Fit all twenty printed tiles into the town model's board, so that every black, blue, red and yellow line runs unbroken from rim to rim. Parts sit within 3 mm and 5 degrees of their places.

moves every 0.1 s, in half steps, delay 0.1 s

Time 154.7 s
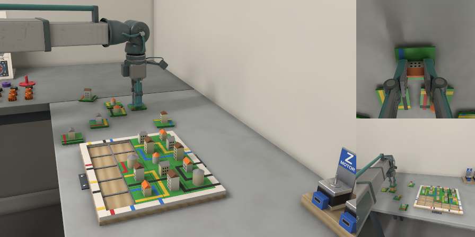C522 R466596518500600500537500407020e445538503

hold
R500486500
R500468500
R501436498
R501412494
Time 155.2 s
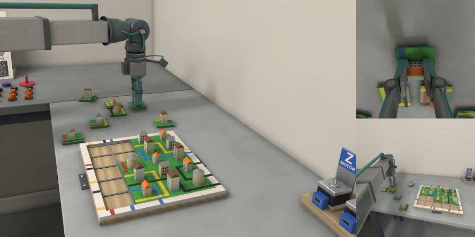C522 R466593518500600500537500407020e445536503

R501406476
R502416454
R505444421
R507470391
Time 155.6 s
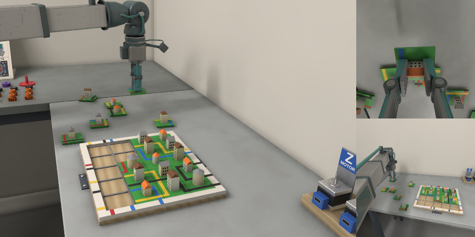C522 R466580514500600500537500407020e445525501

R508486369
R509496353
R508498346
R509500345
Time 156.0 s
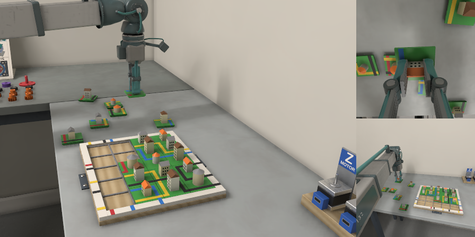C522 R467577495500600501537501407020e445522484

R510500343
R510500343
R510500343
R510500343
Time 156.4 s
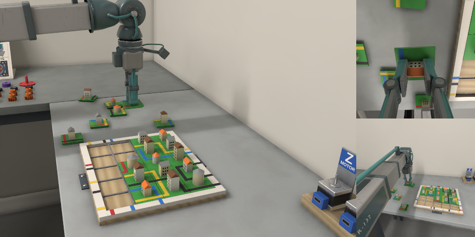C522 R468577471500600501537501407020e445522463

R510500343
R509500345
R509500349
R510502361
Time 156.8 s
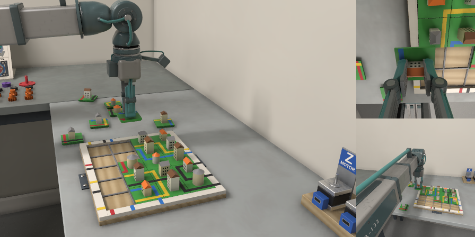C522 R469577447500600501537501407020e445522442

R508508385
R505520412
R504542445
R501562471
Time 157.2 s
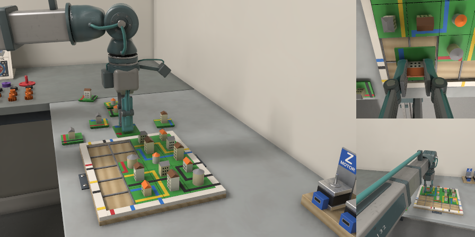C522 R470579429500600501537501407020e445523426

R499564488
R500554496
R499534497
hold
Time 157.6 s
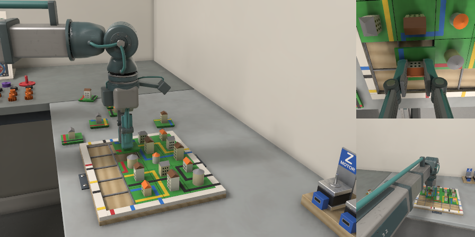C522 R470588427500600500537500407020e445530423

hold
hold
hold
R500508500
R500514500
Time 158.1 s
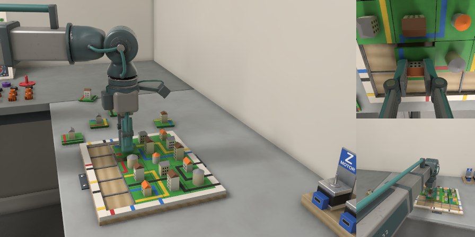C522 R470589426500600500537500407020e445532423

R500518500
R502518501
R502516501
R504514500
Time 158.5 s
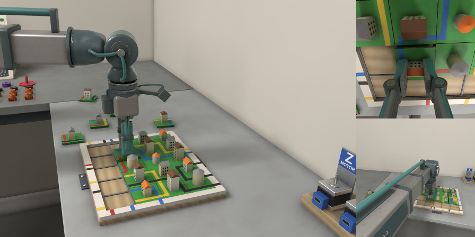C522 R470592426500600500537500407020e445534423

R503510499
R503506499
hold
hold
R500502500500500500516
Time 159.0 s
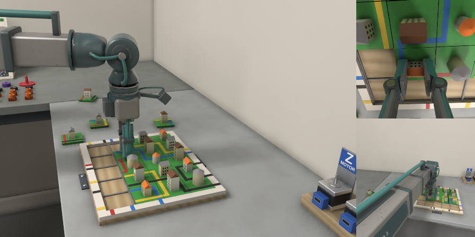C522 R470593426500600500537500407020e446535423

hold
hold
R500502500
hold
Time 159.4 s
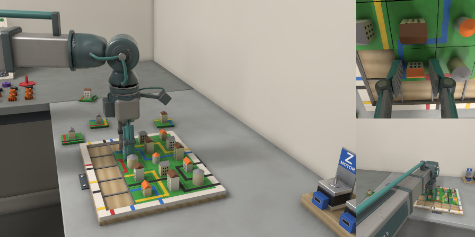C522 R470593426500600500537500407036e446536423

hold
R500492500
R500480500
R500458500500498500500
R502436501
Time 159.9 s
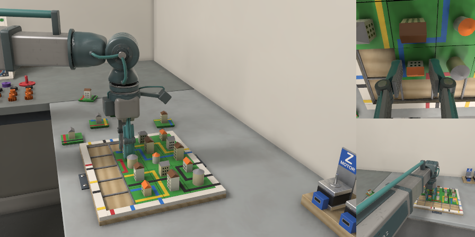C522 R470592426500600500537500407036e446535423

R505430512500488500500
R509442530500476500500
R520464558500456500500
R530482586500434500500
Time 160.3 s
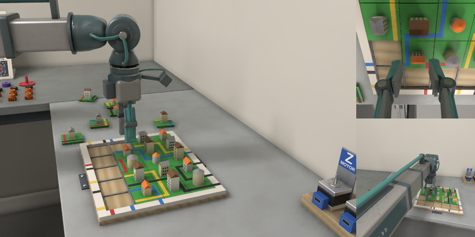C522 R471583429500600500543500410036e446527424

R539492611500416500500
R545496630500404500500
R548498640500398500500
R548500645500396500500
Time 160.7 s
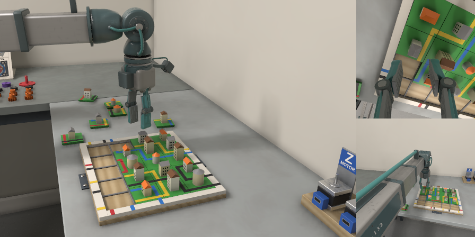C522 R477581445500600500577500436036e452525437

R548500645500396500500
R547500642500396500500
R546502632500402500500
R539504615500412500500
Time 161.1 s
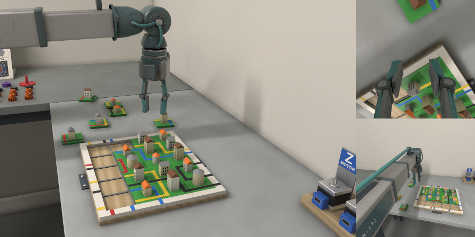C522 R485581467500600499599500485036e461525456

R531510588502432501500
R520518558502454501500
R510520532503474499500
R505516516
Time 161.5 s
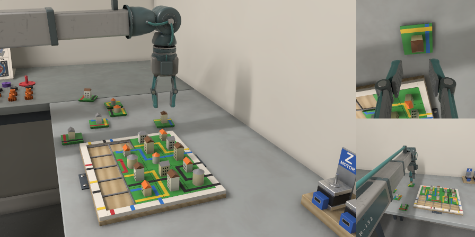C522 R490583480499600499598501521036e467526470

R501508507501494498500
R501502503500498500500
R500500500
hold
hold
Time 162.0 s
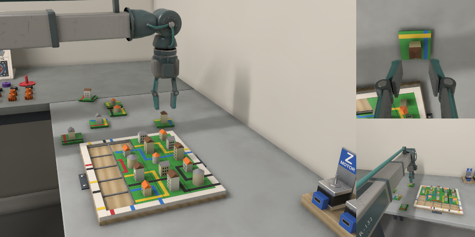C522 R490584481500600500597500525036e467528472

R497514505
R496530512
R496550516
R496560516
R497554510
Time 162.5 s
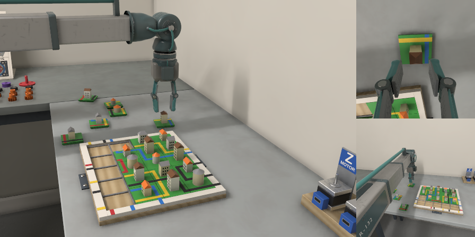C522 R490587483500600500597500525036e467531473

R497542505
R499526502
hold
R500508500
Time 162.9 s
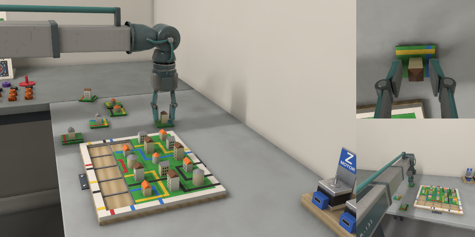C522 R490595484500600500597500525036e467537474

hold
R500502500500500500464
hold
hold
